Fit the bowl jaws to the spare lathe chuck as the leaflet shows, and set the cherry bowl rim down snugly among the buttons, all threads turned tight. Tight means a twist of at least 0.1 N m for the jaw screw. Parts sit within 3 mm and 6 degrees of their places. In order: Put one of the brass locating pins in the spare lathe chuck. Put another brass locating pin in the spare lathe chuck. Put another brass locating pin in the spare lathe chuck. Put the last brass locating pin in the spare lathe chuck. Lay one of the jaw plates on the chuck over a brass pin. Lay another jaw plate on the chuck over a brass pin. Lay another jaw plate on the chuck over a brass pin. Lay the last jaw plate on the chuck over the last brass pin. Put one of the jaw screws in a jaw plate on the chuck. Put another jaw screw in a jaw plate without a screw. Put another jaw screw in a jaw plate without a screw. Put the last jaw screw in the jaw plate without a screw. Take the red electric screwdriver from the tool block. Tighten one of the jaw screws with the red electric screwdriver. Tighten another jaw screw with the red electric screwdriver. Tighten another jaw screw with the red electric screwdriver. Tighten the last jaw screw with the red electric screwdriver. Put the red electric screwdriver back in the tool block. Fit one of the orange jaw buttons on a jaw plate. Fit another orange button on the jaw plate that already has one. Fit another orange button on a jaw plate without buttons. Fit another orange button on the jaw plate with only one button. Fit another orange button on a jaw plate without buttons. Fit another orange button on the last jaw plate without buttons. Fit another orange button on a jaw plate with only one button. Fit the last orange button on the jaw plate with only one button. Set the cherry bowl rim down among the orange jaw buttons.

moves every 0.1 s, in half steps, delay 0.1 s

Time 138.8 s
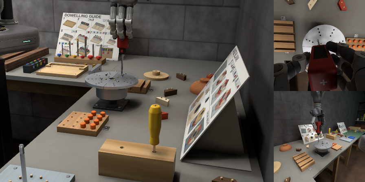C519 R489547558501600494480494402037t500472676i530522677m500532678r470521676e401434570

R498518499i500498499
Rm500485497r500497499
Rt500511497
hold
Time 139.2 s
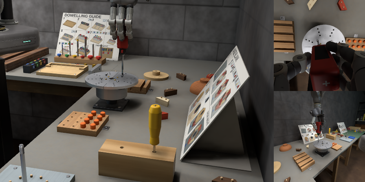C519 R489547557500600494480494402037t500473675i530521676m500533679r470522677e401434570

R499516502t500512496
hold
hold
hold
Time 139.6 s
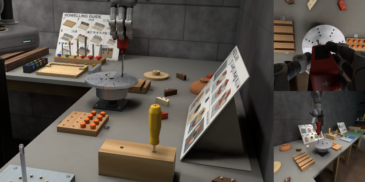C519 R489547557500600494480494402037t500474674i530521676m500534678r470522677e401434570

Rt500513496i500498500m500484497r500497499
R497514500m500483497r500496499
hold
R498514503
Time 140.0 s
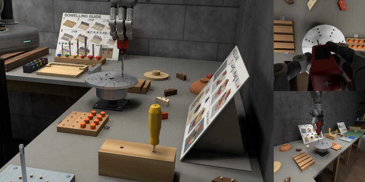C519 R489548557500600494480494402037t500474674i530520676m500534678r470522677e401434570

R499514502
R499514502e506504509
hold
R499514502
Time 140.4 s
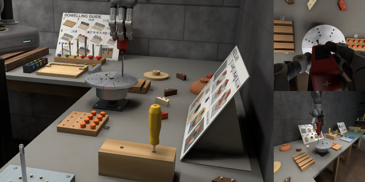C519 R489548558500600494480494402037t500474674i530520676m500534678r470522677e402434571

hold
R497514500
hold
Rt500511497i500500499
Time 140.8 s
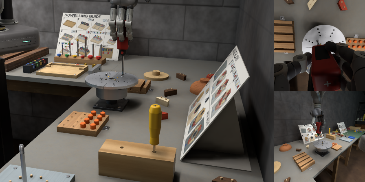C519 R489548558501600494480494402037t500474674i530520676m500534679r470522677e402434571

hold
R497516500
hold
Rt500512496
